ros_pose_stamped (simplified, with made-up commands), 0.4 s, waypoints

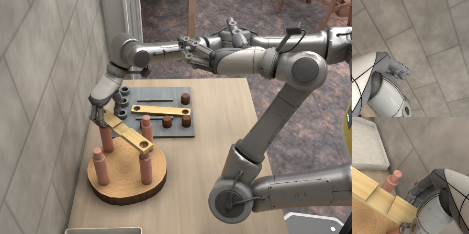R 844 -18 226, 0 0 -100, 58 82 0, 34, tips 14 24 134, 26 74 135, 7 75 135, -11 47 60. L 551 52 605, 57 -82 11, -81 -53 24, 104, tips 9 10 133, 25 -112 135, 6 -113 135, -11 -113 131. Camera 514 772 1024, 11 -72 -69, -99 -15 0
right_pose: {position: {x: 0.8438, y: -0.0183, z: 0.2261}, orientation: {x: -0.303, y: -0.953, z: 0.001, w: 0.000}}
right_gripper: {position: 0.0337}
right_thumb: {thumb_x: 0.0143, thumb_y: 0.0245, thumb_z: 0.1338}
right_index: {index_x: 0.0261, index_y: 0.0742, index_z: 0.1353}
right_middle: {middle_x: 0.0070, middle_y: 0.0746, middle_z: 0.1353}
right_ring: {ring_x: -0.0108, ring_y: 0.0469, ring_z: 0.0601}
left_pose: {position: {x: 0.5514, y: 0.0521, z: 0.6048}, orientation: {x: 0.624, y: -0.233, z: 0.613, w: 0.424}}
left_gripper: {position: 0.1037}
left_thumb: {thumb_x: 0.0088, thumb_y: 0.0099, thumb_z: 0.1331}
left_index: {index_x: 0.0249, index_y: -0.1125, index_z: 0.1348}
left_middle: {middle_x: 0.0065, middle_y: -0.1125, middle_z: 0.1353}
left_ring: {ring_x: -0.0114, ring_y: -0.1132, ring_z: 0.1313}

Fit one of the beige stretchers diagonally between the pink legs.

right_pose: {position: {x: 0.8427, y: -0.0175, z: 0.2150}, orientation: {x: -0.306, y: -0.952, z: 0.005, w: 0.017}}
right_gripper: {position: 0.0190}
right_thumb: {thumb_x: 0.0174, thumb_y: 0.0597, thumb_z: 0.1216}
right_index: {index_x: 0.0228, index_y: 0.0549, index_z: 0.1294}
right_middle: {middle_x: 0.0060, middle_y: 0.0574, middle_z: 0.1291}
right_ring: {ring_x: -0.0108, ring_y: 0.0463, ring_z: 0.0605}
left_pose: {position: {x: 0.5513, y: 0.0520, z: 0.6048}, orientation: {x: 0.624, y: -0.233, z: 0.613, w: 0.424}}
